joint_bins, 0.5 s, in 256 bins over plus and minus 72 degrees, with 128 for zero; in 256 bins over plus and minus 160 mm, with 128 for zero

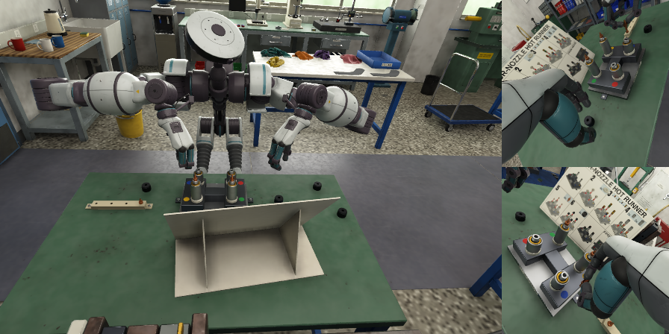R joints 138 57 -83 133 76 -75 53, 618 -107 138, 0 -1 -100, 90 44 0, 0, tips 24 43 133, 27 70 136, 9 54 85. L joints 99 69 -37 132 88 -81 18, 589 237 144, 0 0 -100, -77 64 0, 44, tips 21 -25 153, 34 -90 155, 9 -90 154. Torso joints 248. Base. Camera 1422 32 717, -81 9 -58, 7 100 6

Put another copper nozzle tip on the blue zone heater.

127 121 128 128 127 129 130 1 128 128 128 128 128 128 128 128 128 128 128 128 128 128 128 128 95 128 128 128 128 128 128 128 128 128 129 128 128 128
